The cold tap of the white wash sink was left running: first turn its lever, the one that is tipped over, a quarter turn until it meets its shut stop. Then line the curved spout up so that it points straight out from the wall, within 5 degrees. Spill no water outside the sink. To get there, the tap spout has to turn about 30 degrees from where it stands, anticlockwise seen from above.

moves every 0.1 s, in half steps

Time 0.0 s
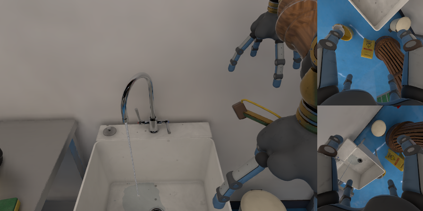C536 R584594434500600500501500400195t500390679i609500679m500609679r391500679e569543334 L550595312500600500500500600196t500610679i610500679m500390679r390500679e573525210

R503498500 L503498500
Rt500509504i495500502m500495502r505500502
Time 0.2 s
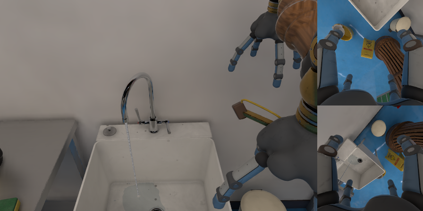C536 R584594434500600500501500400195t500391679i609500679m500609679r391500679e569543334 L550595312500600500500500600196t500610679i610500679m500390679r390500679e573525210

Rt500544512i477502509m500477509r523501509
Rt500582508i450503512m499450512r550502512
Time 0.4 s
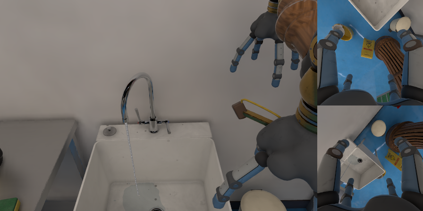C536 R584594435500600500501500400177t500406685i603500682m500603682r397500682e569543334 L550595312500600500500500600196t500610679i610500679m500390679r390500679e573525210

Rt500606487i441504509m499441509r559503509
Rt500588472i446504502m499446502r554503502
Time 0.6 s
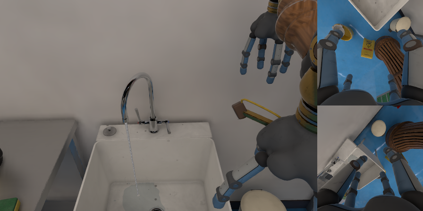C536 R584594435500600500501500400045t500492682i557504692m499557692r443503692e569543334 L550595312500600500500500600196t500610679i610500679m500390679r390500679e573525210

Ri469502499m500469499r531502499
Rt500518488i491501499m500491500r509501499
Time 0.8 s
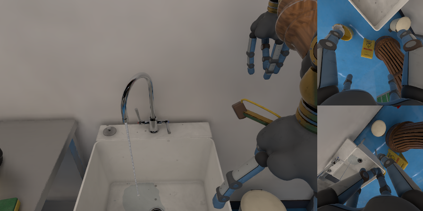C536 R584594434500600500501500400000t500522665i538505690m499538690r462504690e569543334 L550595312500600500500500600196t500610679i610500679m500390679r390500679e573525210

Rt500506496i499500499m500499499r501500499
Rt500495503i494498490m500494490r506498490
